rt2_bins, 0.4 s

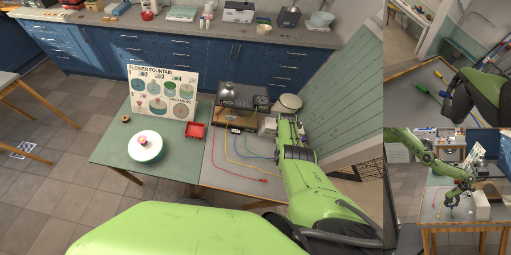R 413 -419 33, -12 0 -99, -99 -7 12, 3, tips 17 34 107, 19 58 109, 6 44 64, -10 43 57. Base. Camera 120 7 744, 54 5 -84, 10 -100 0

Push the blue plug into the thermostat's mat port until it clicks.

0 143 128 127 130 98 182 255 127 127 129 128 129 128 128 128 130 128 127 129 128 128 128
